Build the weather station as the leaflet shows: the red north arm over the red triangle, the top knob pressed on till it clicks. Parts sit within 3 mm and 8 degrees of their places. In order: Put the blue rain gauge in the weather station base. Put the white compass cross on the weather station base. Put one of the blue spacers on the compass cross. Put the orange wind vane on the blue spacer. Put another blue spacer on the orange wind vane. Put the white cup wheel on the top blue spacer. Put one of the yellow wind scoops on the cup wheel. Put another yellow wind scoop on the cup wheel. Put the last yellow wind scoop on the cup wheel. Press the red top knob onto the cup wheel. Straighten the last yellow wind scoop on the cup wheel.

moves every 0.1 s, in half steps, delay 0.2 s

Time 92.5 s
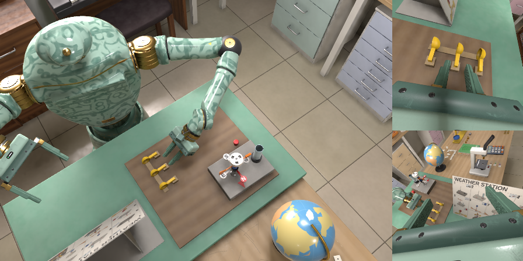C563 R398690315575557466459501409110e307710338 L459780363437563454441500581030e519728454

L487512491
L475524484
L470528479
L472526480498500500500
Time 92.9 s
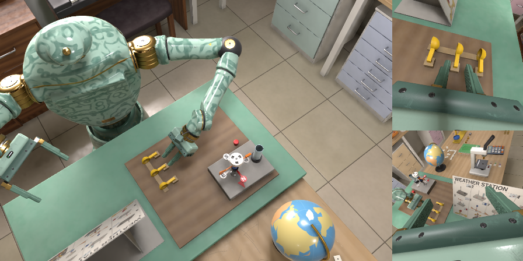C563 R398690315575557466459501409110e307710338 L457782362437563454441501581030e519728453

L477522483
L483516490
L490508494
hold
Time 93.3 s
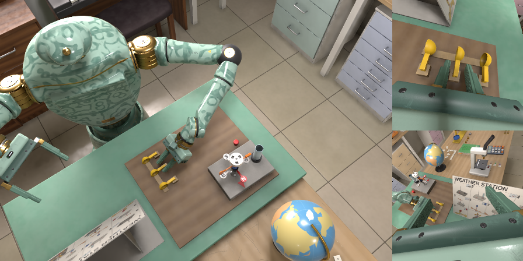C563 R398690315575557466459501409110e308710338 L452787358437562454441501581030e518729445

hold
hold
L500498502500502500470
hold
hold
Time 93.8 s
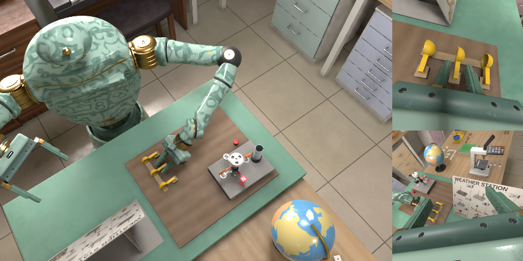C563 R398690315575557466459501409110e308710338 L451788358437563454441501581030e518729443

hold
L499490502
L499476502
L502452500500498500500
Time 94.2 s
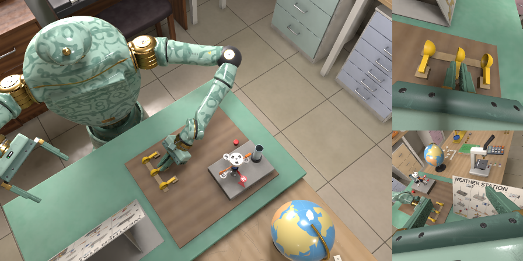C563 R398690315575557466459501409110e307711338 L451788358437562454442501581009e518729443

L510428498500494498500
L527414493500488498500
L549412488500478500500
L567420481500470500500
